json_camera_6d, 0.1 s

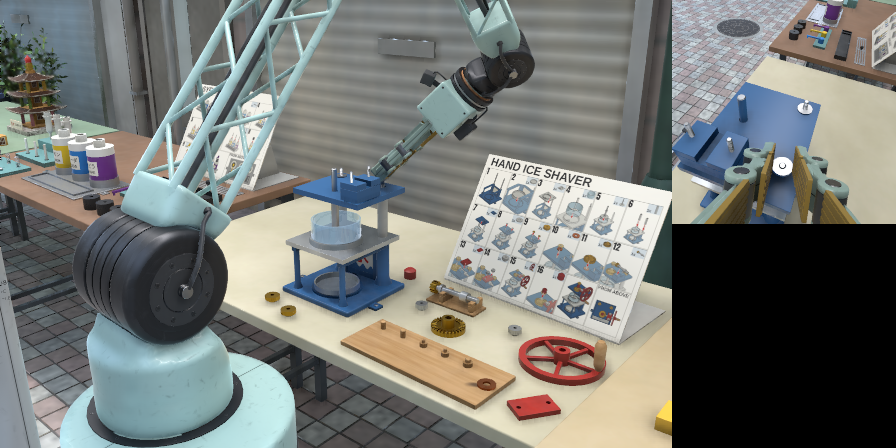R 106 -119 1491, -60 55 58, 50 -31 81, 23. Base. Camera 686, -3 -94 -35
{"arm": {"position": [0.106, -0.119, 1.491], "rotation": [-0.622, -0.778, 0.087, 0.500, -0.309, 0.809], "gripper": 0.023}, "base": [0.000, 0.000, 0.000]}

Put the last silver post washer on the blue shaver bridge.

{"arm": {"position": [0.106, -0.115, 1.493], "rotation": [-0.623, -0.777, 0.086, 0.499, -0.310, 0.809], "gripper": 0.017}, "base": [0.000, 0.000, 0.000]}
